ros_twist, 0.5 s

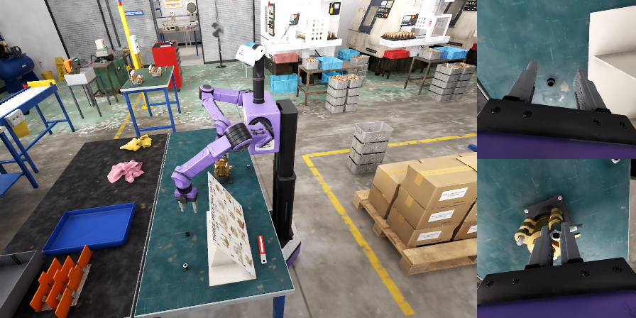R 264 47 157, 0 1 -100, -99 12 0, 16. L 460 420 101, -1 0 -100, -96 27 1, 57. Base. Camera 236 1339 982, -3 -83 -55, -100 8 -6

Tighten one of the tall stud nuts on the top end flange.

right_twist: {linear: {x: 0.000, y: 0.000, z: 0.000}, angular: {x: -0.01, y: -0.02, z: -0.94}}
right_gripper: {position: 0.000}
left_twist: {linear: {x: 0.000, y: 0.000, z: 0.000}, angular: {x: 0.00, y: 0.00, z: 0.00}}
left_gripper: {position: 0.057}
cmd_vel: {linear: {x: 0.000, y: 0.000}, angular: {z: 0.000}}
